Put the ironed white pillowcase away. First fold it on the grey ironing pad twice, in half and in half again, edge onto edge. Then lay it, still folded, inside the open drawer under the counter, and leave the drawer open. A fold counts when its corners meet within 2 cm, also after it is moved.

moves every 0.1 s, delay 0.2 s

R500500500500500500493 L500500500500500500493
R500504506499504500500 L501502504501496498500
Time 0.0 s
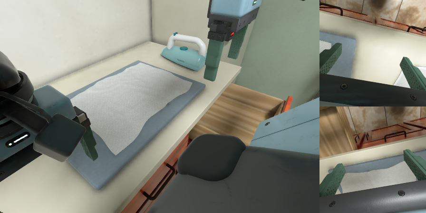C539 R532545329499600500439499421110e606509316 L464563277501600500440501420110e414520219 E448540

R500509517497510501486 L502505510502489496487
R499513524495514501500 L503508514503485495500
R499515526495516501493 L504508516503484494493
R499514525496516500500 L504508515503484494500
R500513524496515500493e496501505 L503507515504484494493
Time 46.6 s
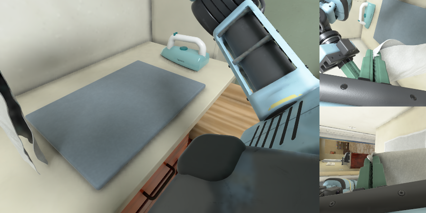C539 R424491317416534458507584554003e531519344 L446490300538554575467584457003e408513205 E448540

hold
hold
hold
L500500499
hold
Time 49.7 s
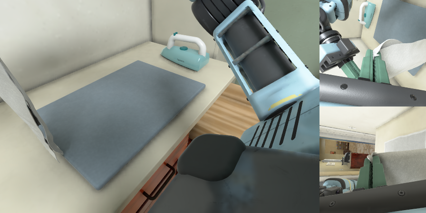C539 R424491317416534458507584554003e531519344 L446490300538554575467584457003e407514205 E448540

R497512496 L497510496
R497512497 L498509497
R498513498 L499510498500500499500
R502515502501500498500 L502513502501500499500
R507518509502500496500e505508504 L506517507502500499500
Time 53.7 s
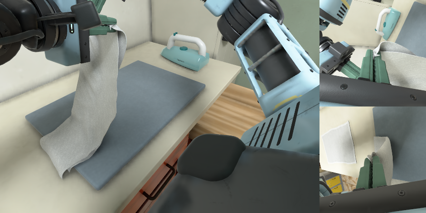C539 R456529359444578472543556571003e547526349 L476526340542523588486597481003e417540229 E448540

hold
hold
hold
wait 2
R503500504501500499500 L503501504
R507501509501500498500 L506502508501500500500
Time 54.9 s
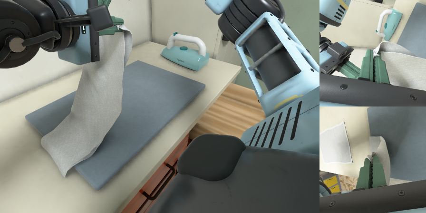C539 R459530363447581474545553572003e547526349 L479527344542522588487598482003e420541232 E448540

R500500500
hold
hold
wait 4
Le498494497
Le498484496
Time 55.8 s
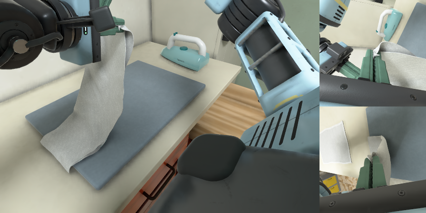C539 R460530363448581474546552572003e547525349 L479527344542522588487598483003e420541232 E448540

Le498477495
L501500500e500475494
R501499500500501501500 L500500500500501501500e501475494
R503491498499507502500 L498491496498504504500e501479494
R506483495498514502500 L497483491497507507500e500486495
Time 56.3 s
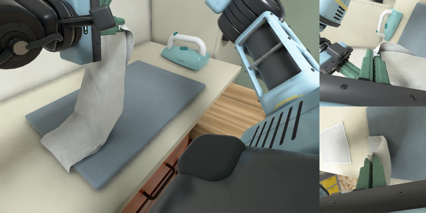C539 R460529363448581474546552572003e547525349 L480527344542521588487598483003e420532230 E448540

R509479493497517502500 L497479488497509509500e501494499
R509479494497517503500 L497479487497509510500
R509480495497517503500 L497480488496509510500
R509479494497517502500 L497479489496509510500
R509479494497517502500 L497479488497509509500
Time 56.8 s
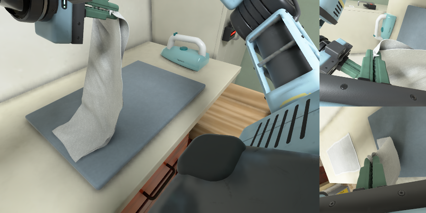C539 R463522361440578484558557558003e555524348 L478519340549531582472594481003e420526228 E448540

R509479494497517503500e508496498 L496480488497509509500
R509479495497517503500 L496481488496509510500
R509480494497517502500 L497480487497509510500
R511480490497517502500 L498480485500509511500
R512481485498517503500 L497481484503510512500e508480495
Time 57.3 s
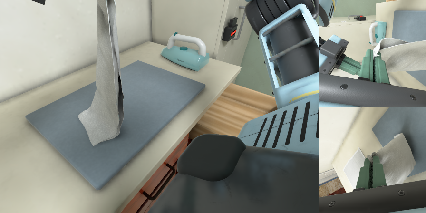C539 R468510357433574500570563534003e561521347 L476508333555546570453586481003e425519230 E448540

R513481483499516504500 L497481484504510513500e507480493
R513482483500516503500 L497481484505510513500
R513482483499516503500 L498482484505510513500
R513482482499516503500 L497483483505510513500
R513482482499516503500 L497482483505510514500
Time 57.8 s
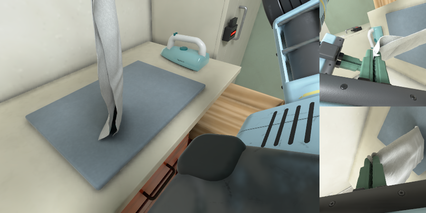C539 R474500350432571519573568509003e566516344 L475498325555555562432573495003e429510228 E448540

R513483483499515503500e499488494 L498483484505509513500
R508490489500510502500 L499490490503506508500
R502497497
hold
R500500501 L500500501
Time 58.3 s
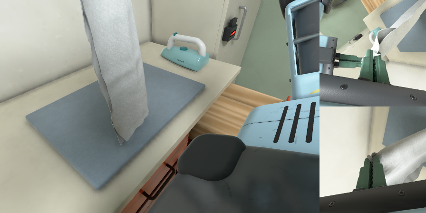C539 R481492342435567536569572489003e566510341 L474490317552562558418556513003e433503225 E448540

hold
hold
hold
hold
hold
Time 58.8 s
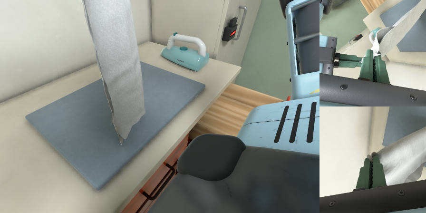C539 R481492342435567536569572489003e566510340 L474490317552562558418556513003e433503225 E448540

hold
hold
hold
hold
hold
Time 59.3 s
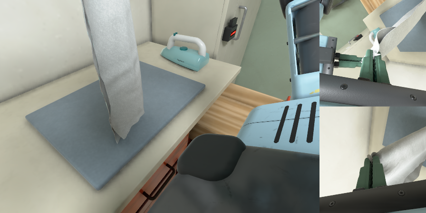C539 R481492342435568536569572489003e567510340 L474490317552562558418556513003e433503225 E448540

hold
hold
hold
hold
hold
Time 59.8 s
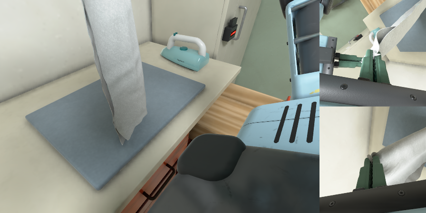C539 R481492342435568536569572489003e567510340 L474490317552562558418556513003e433503225 E448540

hold
hold
R499502500 L499502500
R494510502 L496510502501500503500
R488520505499500500500 L490519504501500506500
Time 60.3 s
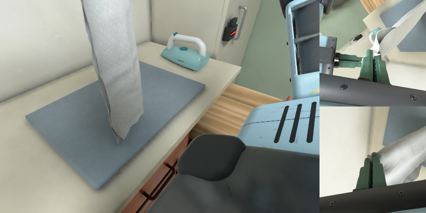C539 R481492342435568536569572489003e567510340 L474490317552562558418556513003e433503225 E448540

R481526507498499499500 L483525506501500511500
R476527509498499498500 L478527508502500516500
R474527508498498498500 L476527507502501518500
R474526508498498498500e486508506 L475526507502501518500
R473527509498498498500e484508506 L474527508502500518500
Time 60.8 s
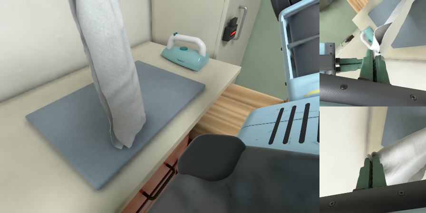C539 R473502344436569534570570488003e565513342 L468500319542568560411542514003e429506224 E448540

R471529509498499498500e483507506 L472528509502500518500
R469530510498499498500 L470530509503500517500
R467531510498499497500 L468531509503500517500
R467532510498498497500 L467532510503500518500
R467531511498498497500 L467531510503500518500
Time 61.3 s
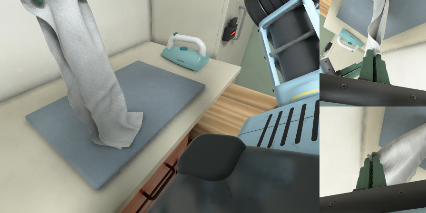C539 R458517349438573529573567488003e556516345 L453515323518576563402510516003e425509223 E448540

R468531512498499497500e474509503 L468531510503500518500
R467531511498499497500 L468531510503500517500
R467532510498499498500 L468531510503500517500e492507496
R467531510498499498500 L468530509503500518500e493506497
R468531510498499497500 L468530509503500518500e494507498
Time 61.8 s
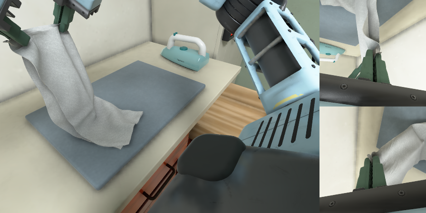C539 R440534355442578524578562487003e543519346 L435532329493574567404477516003e419514221 E448540

R470531510498498497500 L471531509503500517500
R481533508498499497500 L482531507502500513500
R497534504498500497500 L498532504500500509500
R516535499499501497500e513515508 L517535499498499503500
R532536497499502496500 L532537495496499499500
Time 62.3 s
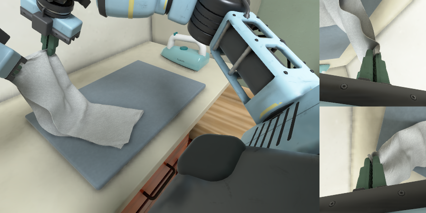C539 R424551360446582519581557487003e529524346 L420548333471566570415448514003e416518221 E448540

R538536495499502496500 L539537494495499497500
R539537495499502495500 L540538494495499496500
R537537494500501495500e531515506 L539538493495499495500
R537536494500501495500e530517505 L539538493495499494500
R537536493500501495500 L539538492494499493500
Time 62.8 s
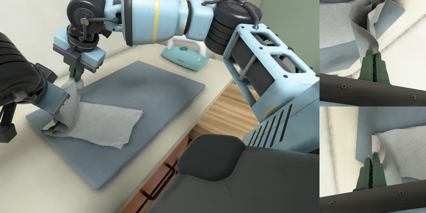C539 R439571358453586519585550484003e541532350 L435568332471570565415450516003e419523226 E448540

R534532493500501495500 L537534493495499493500
R521521495 L524522495496499495500
R507506499 L508507498
R500500500
hold
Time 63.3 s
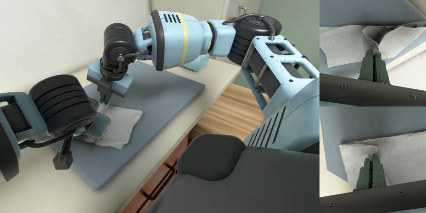C539 R456588355460589520588544482003e555539351 L454586329478578558410461518003e424531233 E448540

hold
L500500500
R497490500500500501500 L497490500501498498500
R493471500500501503500 L491471501503494493500
R490457500501501505500 L487456502504492490500
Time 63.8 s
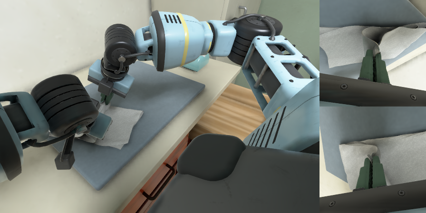C539 R456588355460589520588544482003e555538352 L454586328478579558409462518003e424531233 E448540

R489454500501501506500e497488498 L486453501503491489500
R490455501500501506500e496490498 L485453502503491488500
R489454501500501506500e494486497 L484454503503491488500
R487455501501501505500e491486497 L482456504504492489500
R485459501501500505500 L481460504503493491500
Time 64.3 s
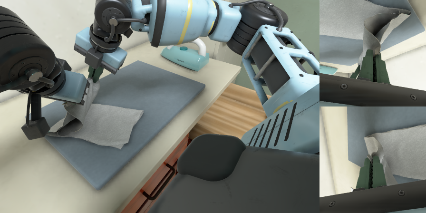C539 R451565355452585522583552481003e553532350 L447563329484579560402479502003e421524228 E448540

R482466503501500504500 L479464504503493492500
R479469505501500504500 L480467505503494493500
R477472506501500503500 L479471505502495494500
R477473506501500503500 L478472506502496494500
R477474505500500503500e477490494 L477472506502496494500
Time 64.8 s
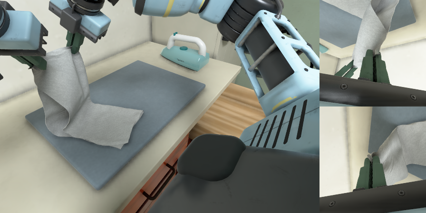C539 R442545357445580523579559482003e546524348 L436542331489577562401496489003e420519225 E448540

R477473505501500503500e477490493 L476473506502495495500
R478473505501500503500e477490492 L476473506502495495500
R478473505501500503500e477490491 L477474506502496495500
R483480504 L483481504501497496500
R491490502 L493491502
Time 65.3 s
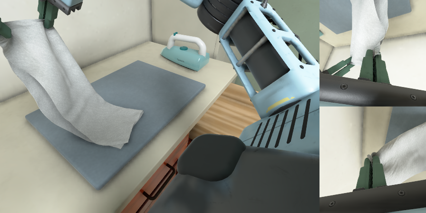C539 R429530360441577524576563483003e534518345 L424527334493576564402507481003e424516227 E448540

R498498501500501501500
hold
hold
hold
hold
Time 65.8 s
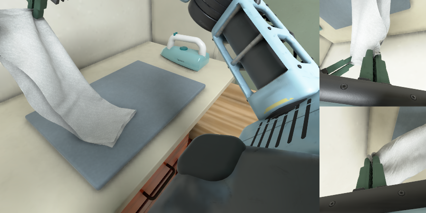C539 R426526360440576524575564482003e529516342 L421524335493576565403509479003e428515229 E448540

L500500500
hold
hold
hold
hold
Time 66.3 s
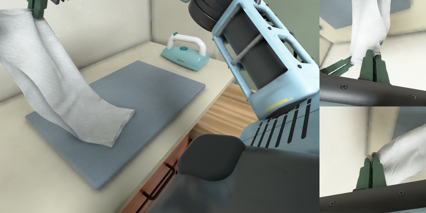C539 R426527360440576524575564482003e529516342 L420524335493576565403509479003e428515229 E448540

hold
R503497500 L503498500501500493500
R506495499 L506496499502500485500
R507494498 L506495498502501482500
R506494498 L506495498502501483500
R506494499 L507495499502501483500
R507494499 L507495499502501483500
